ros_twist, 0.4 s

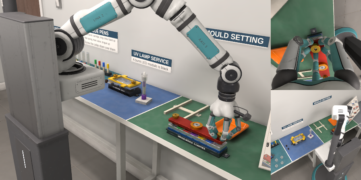R 404 -511 85, 0 0 -100, -37 93 0, 34, tips 0 -25 147, 23 -8 146, 15 20 147, -15 20 147, -24 -8 147. Base. Camera -470 -944 633, 64 67 -37, 72 -69 1

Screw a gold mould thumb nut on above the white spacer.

twist: {linear: {x: 0.001, y: 0.001, z: 0.000}, angular: {x: -0.01, y: -0.02, z: -0.18}}
gripper: {position: 0.026}
thumb: {thumb_x: 0.000, thumb_y: 0.011, thumb_z: 0.000}
index: {index_x: -0.008, index_y: 0.004, index_z: 0.000}
middle: {middle_x: -0.010, middle_y: -0.010, middle_z: 0.000}
ring: {ring_x: 0.007, ring_y: -0.009, ring_z: 0.002}
little: {little_x: 0.012, little_y: 0.005, little_z: 0.000}
cmd_vel: {linear: {x: 0.000, y: 0.000}, angular: {z: 0.000}}
